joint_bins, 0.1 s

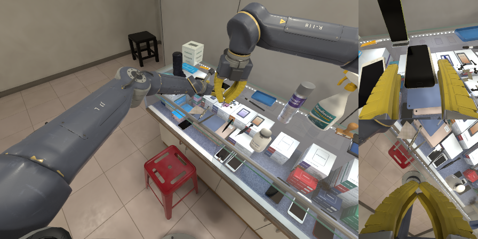R joints 98 29 -89 103 -117 110 -143, 563 -89 1117, 0 6 -100, 4 -100 -6, 0. L joints 83 1 -124 45 -2 -2 -66, 891 -94 933, 68 -56 -47, -64 -77 0, 87. Camera 99 11 1484, 68 9 -73, 14 -99 0

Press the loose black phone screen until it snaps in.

128 128 128 128 128 128 128 93 138 135 124 149 133 118 133 201
